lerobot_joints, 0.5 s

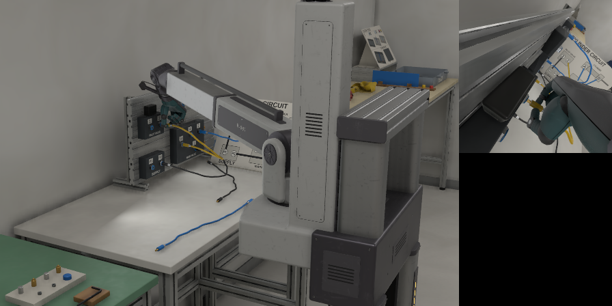R joints 30 96 300 -21 -79 61, 749 -468 219, 8 18 -98, 1 -98 -18, 0, tips 18 39 103, 19 58 103, 7 33 70, -8 29 65, -17 31 57. Torso joints 697. Base. Camera -570 1583 809, 44 -85 -27, -89 -46 0
{"j1.pos": 30.5, "j2.pos": 96.4, "j3.pos": 299.6, "j4.pos": -21.1, "j5.pos": -79.1, "j6.pos": 61.4, "grip.pos": 0, "thumb_x.pos": 17.7, "thumb_y.pos": 38.6, "thumb_z.pos": 103.1, "index_x.pos": 19.0, "index_y.pos": 57.7, "index_z.pos": 103.4, "middle_x.pos": 6.8, "middle_y.pos": 32.7, "middle_z.pos": 69.9, "ring_x.pos": -8.0, "ring_y.pos": 28.9, "ring_z.pos": 64.5, "little_x.pos": -17.0, "little_y.pos": 30.9, "little_z.pos": 56.6, "t1.pos": 696.9, "forward.pos": 0.0, "left.pos": 0.0, "turn_left.pos": 0.0}

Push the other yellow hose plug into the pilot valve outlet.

{"j1.pos": 30.4, "j2.pos": 96.5, "j3.pos": 301.3, "j4.pos": -21.2, "j5.pos": -79.1, "j6.pos": 61.4, "grip.pos": 0, "thumb_x.pos": 19.8, "thumb_y.pos": 53.7, "thumb_z.pos": 93.9, "index_x.pos": 22.9, "index_y.pos": 42.1, "index_z.pos": 92.5, "middle_x.pos": 6.8, "middle_y.pos": 32.7, "middle_z.pos": 69.8, "ring_x.pos": -8.3, "ring_y.pos": 29.3, "ring_z.pos": 63.0, "little_x.pos": -16.4, "little_y.pos": 31.0, "little_z.pos": 57.5, "t1.pos": 697.0, "forward.pos": 0.0, "left.pos": 0.2, "turn_left.pos": 0.0}
